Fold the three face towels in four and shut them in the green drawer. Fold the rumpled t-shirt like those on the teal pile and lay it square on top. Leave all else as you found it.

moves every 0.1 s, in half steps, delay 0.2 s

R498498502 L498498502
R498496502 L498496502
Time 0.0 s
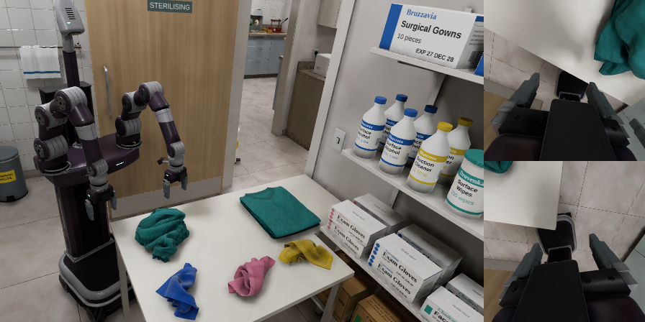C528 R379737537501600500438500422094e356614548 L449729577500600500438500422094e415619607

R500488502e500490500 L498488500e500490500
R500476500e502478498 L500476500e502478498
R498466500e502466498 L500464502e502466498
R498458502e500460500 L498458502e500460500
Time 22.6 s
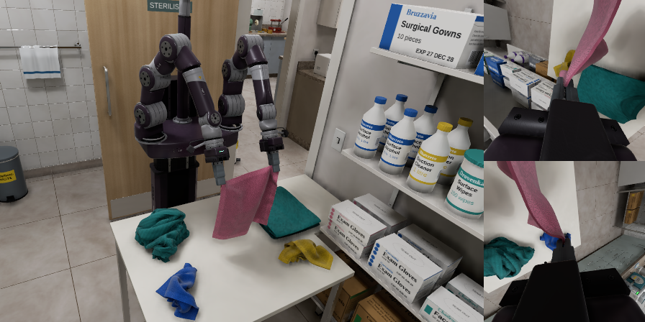C528 R504661501527586457545449427002e452557550 L555661533526587458454549574007e518557595

hold
hold
hold
hold
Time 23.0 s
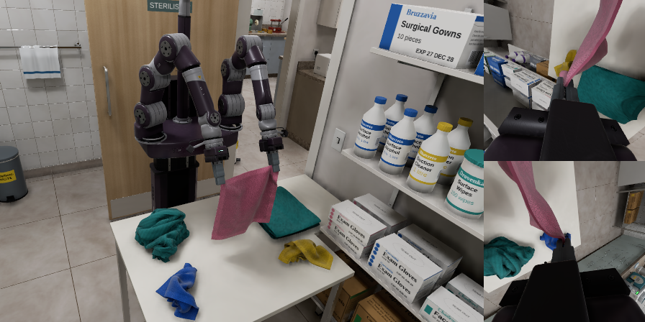C528 R504661502527586457545449427002e452557550 L555661533526587458455550574007e517558596

hold
hold
hold
hold
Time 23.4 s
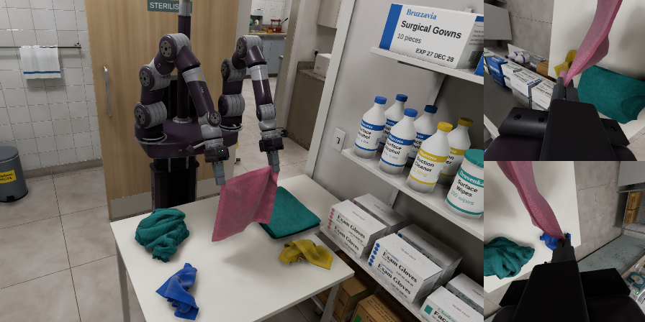C528 R504661502527586457545449427002e452557550 L555661533526587458455550574007e517558596

hold
hold
hold
hold
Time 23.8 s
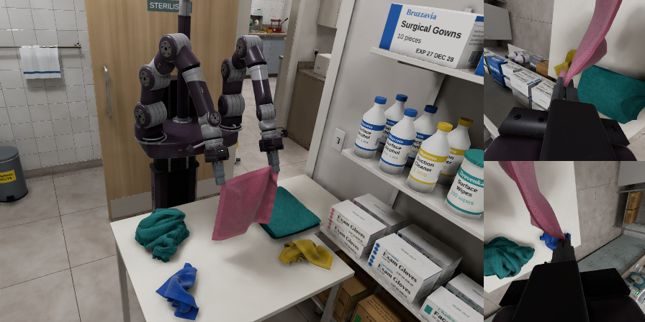C528 R504661502527586457545449427002e452557550 L555661533526587458455550574007e517558596

hold
hold
hold
hold
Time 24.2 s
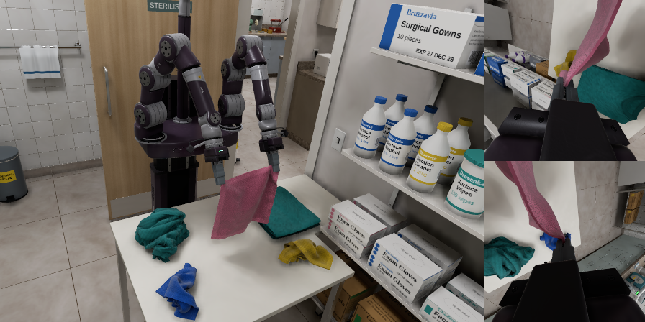C528 R504661502527586457545449427002e452557550 L555661533526587458455550574007e517558596

hold
hold
hold
hold
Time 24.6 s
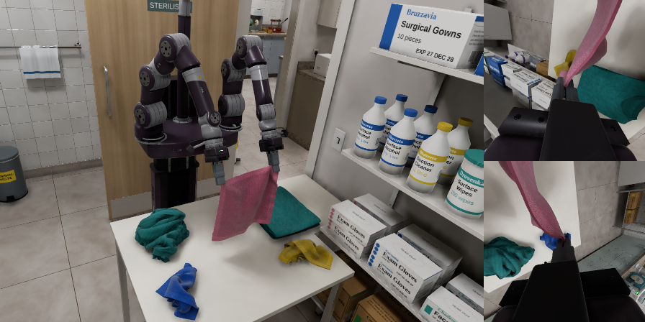C528 R504661502527586457545449427002e452557550 L555661533526587458455550574007e517558596

hold
hold
hold
hold
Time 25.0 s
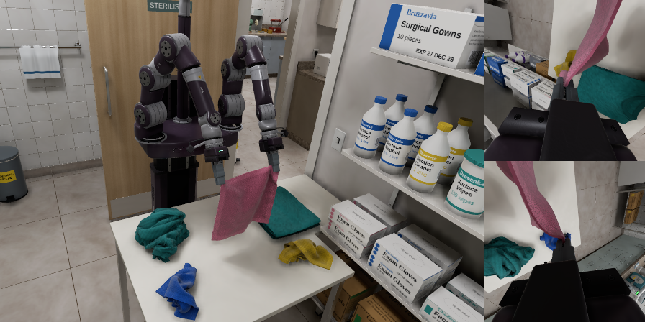C528 R504661502527586457545449427002e452557550 L555661533526587458455550574007e517558596

hold
hold
hold
hold
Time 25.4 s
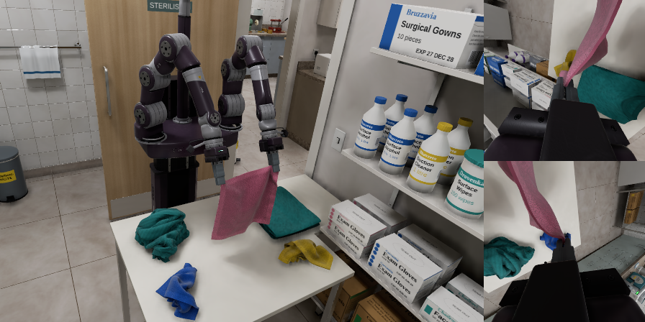C528 R504661502527586457545449427002e452557550 L555661533526587458455550574007e517558596

hold
hold
hold
R496498501 L501498504
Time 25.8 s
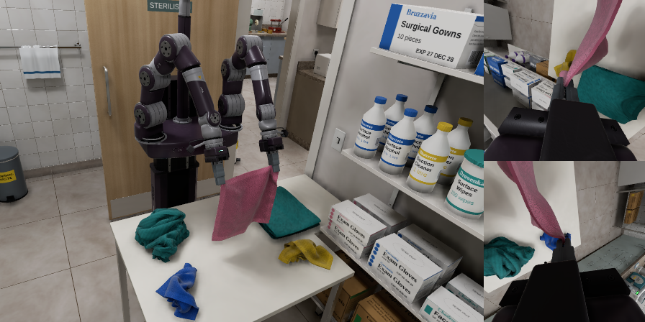C528 R504661502527586457545449427002e452557550 L555661533526587458455550574007e517558596

R492498499502500502500 L503498505
R492500499 L505496505
R490500498 L505496505
R491498496 L505498505498500500500
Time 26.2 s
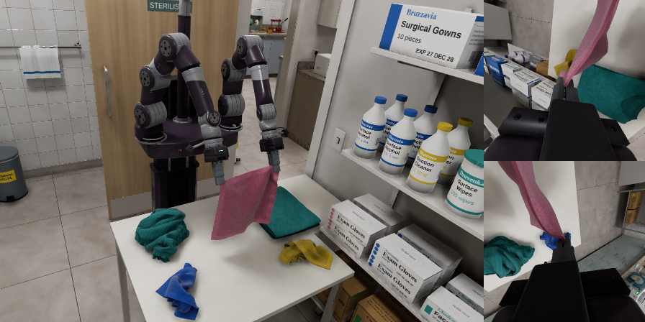C528 R503661501526587458546450427002e452556550 L555661534526587458455550574007e517558596

R490500498 L505498505
R492500499 L505498505
R492498499 L505498505e510492492
R490500498 L505496505
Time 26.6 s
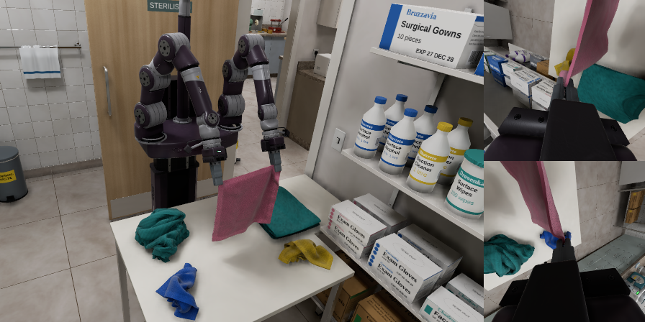C528 R501661500526587458546450426002e451556549 L557661535527587458455550574007e519556595

R490500498 L505496505
R490500500 L505498507
R490500500 L505498507498500500500
R498498502 L498498502
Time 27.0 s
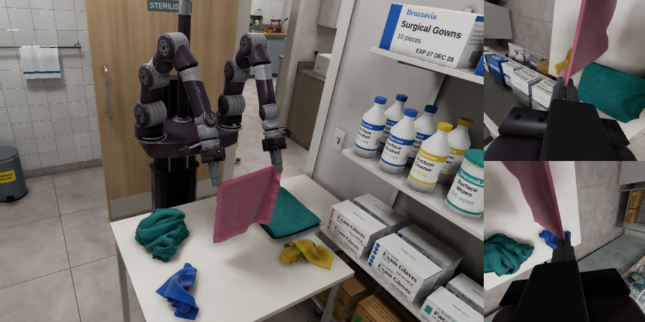C528 R500661499526587458546450426002e451556549 L558661535527586457455550574007e520555594

hold
hold
hold
hold
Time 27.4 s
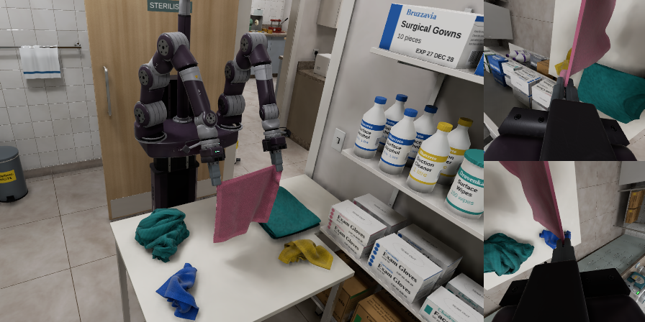C528 R500661499526587458546450426002e450556549 L558661535527586457455551573007e521554593

hold
hold
hold
hold
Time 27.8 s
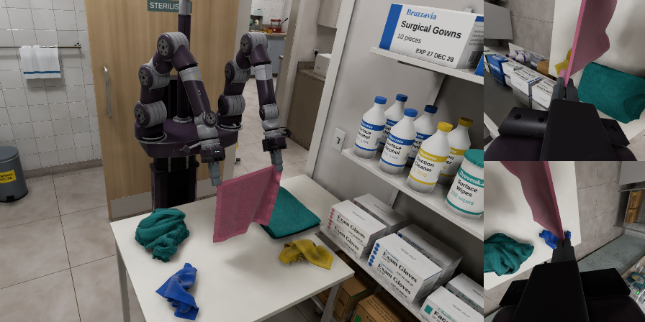C528 R500660499526587458546450426002e450556549 L558661535527586457455551573007e521554593

hold
hold
hold
hold
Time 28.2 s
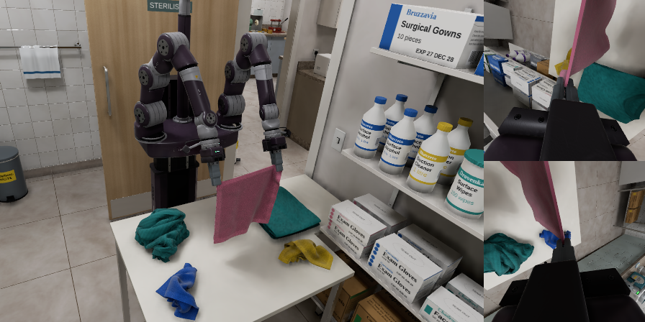C528 R500660499526587458546450426002e451556549 L558661535527586457455551573007e521554593

R482506511506502503500 L482502511504500503500
R463510522509502506500 L464506520509500506500e481502513
R445514532513500508500 L443510530515500507500e469508523
R429518542516500513500 L427514539519500510500e467510526
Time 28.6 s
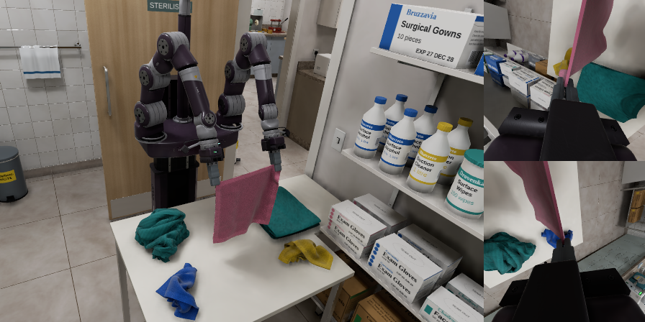C528 R497662501525589461546454424002e449555549 L555662537525588460453547575007e519554594

R429522544520502514500 L426516539518500512500
R438526537520502514500 L434520534518500512500
R461534525520500512500 L457530522520500514500
R479542514520500512500 L475540512520500514500
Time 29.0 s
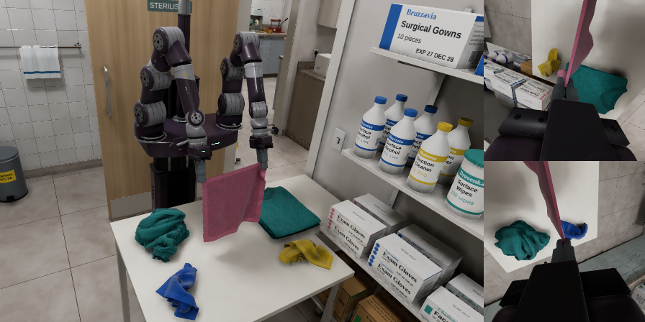C528 R483666510517595472549468419002e447552548 L540665545518594472450534580007e513555598

R493552503518500512500 L491552502518502512500
R503556494514500511500 L501556494515500509500
R514548478509500506500 L512548478509500506500
R523538464504500503500 L523538464506500503500
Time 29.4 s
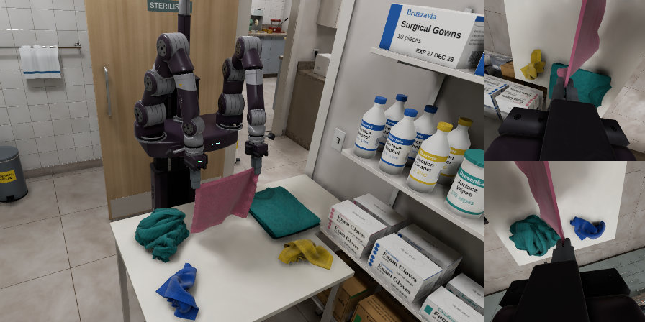C528 R481675511509598484551481416002e452555542 L538675546511598484448520583007e516558590

R527532454502500500500 L529532455504500503500
R530530449502500500500 L530530451502500502500
R530532449 L530532451
R527536454500500500500 L529536455500500500500
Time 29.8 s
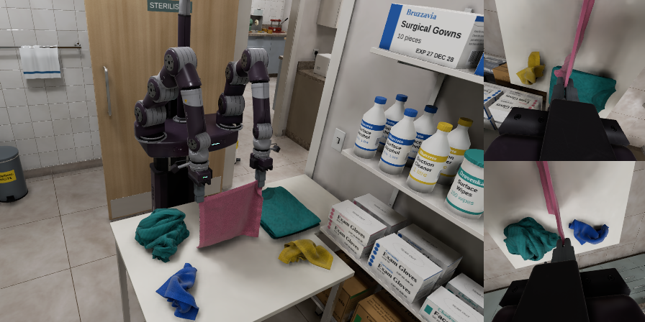C528 R487685501507599488552486415002e461566530 L544685536508599488448514584007e524568575

R526538458 L526538458
R526538458 L526538460
R524540460 L526540460
R524540460 L526540458
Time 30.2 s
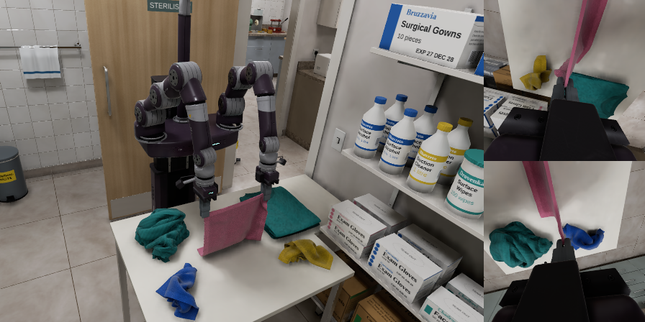C528 R493694491507599489552487415002e466576522 L550693526507599489448513584007e529578566

R524540460 L524538458
R524540458 L526538460
R526538458498500500500 L526538458
R526536458496500499500 L527536456496500497500
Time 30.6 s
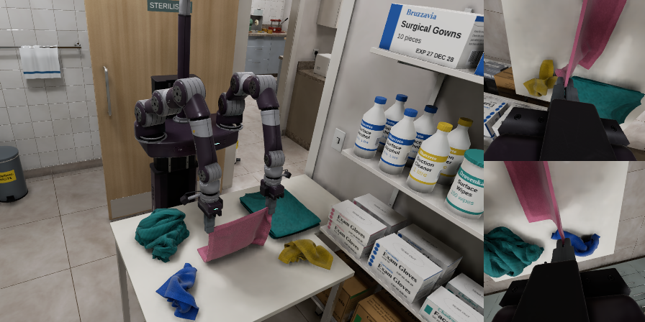C528 R499703481506599489552487415002e471587515 L556703516507599489448513584007e533589559

R527536456496500497500 L529536457494500497500
R529534455494500497500 L529534457494500497500
R527534454494500497500 L529534455494500497500
R527534454494500497500 L529534455494500497500
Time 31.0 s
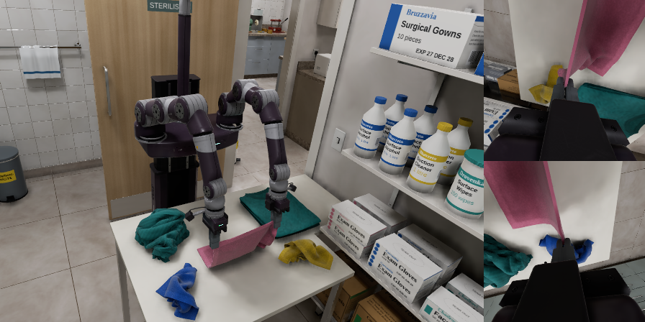C528 R504711473507599487552485416002e473596512 L561710508508599487448515584007e536598555

R527534454494500497500 L529534455494500497500
R527532456 L527532456494500497500
R521526465496500497500 L521524465
R515516476 L515514476496500497500
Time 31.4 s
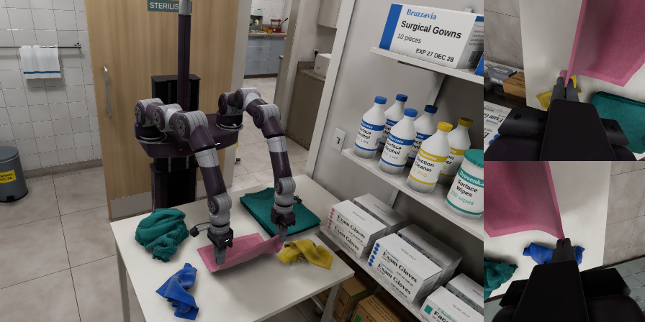C528 R510719463509598484551482416002e475609508 L568719498510598484448519583007e539611551

R506506489 L506504489
R500498498498500500500
hold
hold
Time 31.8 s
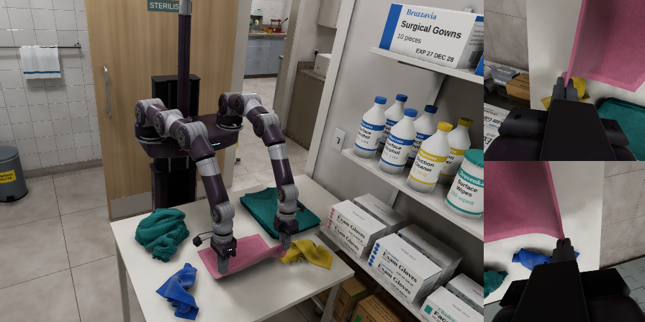C528 R513723458510598483551480416002e475617507 L570722493511598483448521583007e540619549

hold
hold
hold
hold
Re502506500 Le497514504
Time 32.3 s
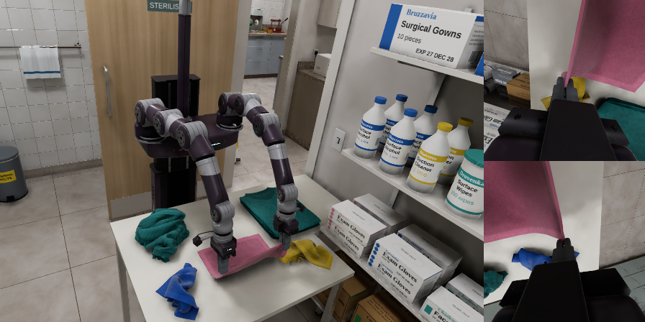C528 R513723458510598483551480416002e475617507 L570722493511598482448521583007e540619549

R497498507498500500500 L497498506
R493500517496500497500 L493498515496500497500
R487500528493502497500 L489498528493502495500
R483496537489502494500 L484496540491502494500
